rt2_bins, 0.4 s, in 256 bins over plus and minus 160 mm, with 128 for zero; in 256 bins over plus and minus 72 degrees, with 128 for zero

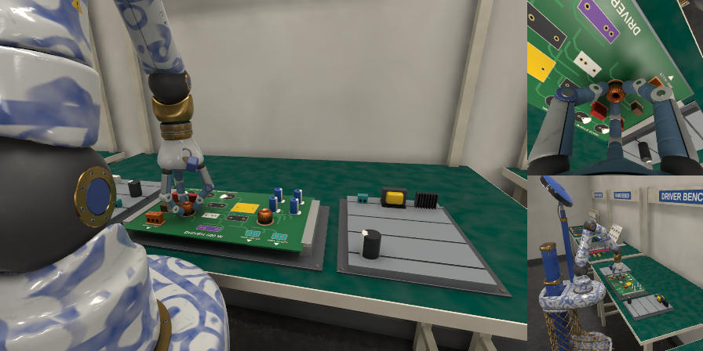R 336 195 48, 0 0 -100, -60 80 0, 24, tips 0 -19 145, 18 10 145, -17 10 145. Base. Camera 10 -267 299, 75 58 -33, 60 -80 -4

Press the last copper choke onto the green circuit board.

0 128 128 131 128 128 128 207 128 119 131 138 133 133 118 134 134 128 128 128
